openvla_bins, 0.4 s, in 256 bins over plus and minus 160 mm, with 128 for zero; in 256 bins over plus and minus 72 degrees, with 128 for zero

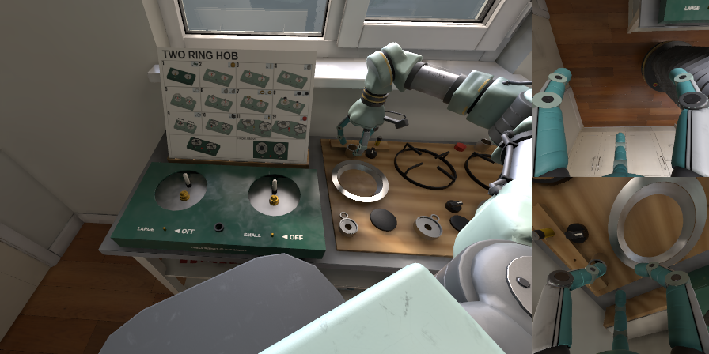R 271 -100 704, -1 64 77, -89 34 -29, 48, tips 0 -32 146, 27 16 146, -28 16 147. L -503 88 282, 0 66 75, 90 -32 28, 142, tips 0 82 147, 71 -41 147, -71 -41 147. Base. Head -25 49. Camera 557, 0 -66 -75

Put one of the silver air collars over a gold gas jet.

137 117 156 127 129 128 86 128 128 128 128 128 128 128 128 128 128 128 128 128 128 128 255 128 128 128 128 128 128 128 128 128 128 128 128 128 128
